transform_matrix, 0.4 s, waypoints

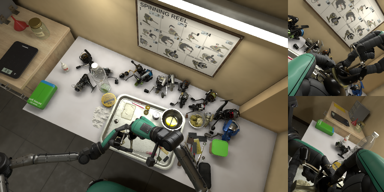R 524 9 217, -4 25 -97, 26 94 23, 2, tips 14 34 124, 16 59 125, 6 44 71, -9 41 63, -21 40 57. L 497 15 174, 20 -98 -5, -98 -20 -1, 81, tips 15 2 125, 23 -94 125, 5 -95 125, -10 -43 55, -22 -42 51. Base. Camera 399 -78 1039, 34 12 -93, 35 -94 0
right matrix: -0.965 0.257 -0.045 0.524 0.238 0.938 0.254 0.009 0.107 0.234 -0.966 0.217; gripper: 0.002; thumb: 0.014 0.034 0.124; index: 0.016 0.059 0.125; middle: 0.006 0.044 0.071; ring: -0.009 0.041 0.063; little: -0.021 0.040 0.057
left matrix: 0.001 -0.980 0.201 0.497 -0.054 -0.200 -0.978 0.015 0.999 -0.010 -0.053 0.174; gripper: 0.081; thumb: 0.015 0.002 0.125; index: 0.023 -0.094 0.125; middle: 0.005 -0.095 0.125; ring: -0.010 -0.043 0.055; little: -0.022 -0.042 0.051
base: 0.000 0.000 0.000

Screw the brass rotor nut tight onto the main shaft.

right matrix: -0.984 -0.170 -0.045 0.523 -0.175 0.948 0.267 0.012 -0.002 0.271 -0.963 0.211; thumb: 0.015 0.035 0.124; index: 0.016 0.060 0.125; middle: 0.006 0.044 0.074; ring: -0.009 0.040 0.066; little: -0.022 0.039 0.059
left matrix: -0.001 -0.979 0.202 0.497 -0.053 -0.202 -0.978 0.015 0.999 -0.012 -0.052 0.174; gripper: 0.066; thumb: 0.019 -0.041 0.122; index: 0.023 -0.068 0.125; middle: 0.005 -0.077 0.123; ring: -0.010 -0.043 0.056; little: -0.021 -0.042 0.051
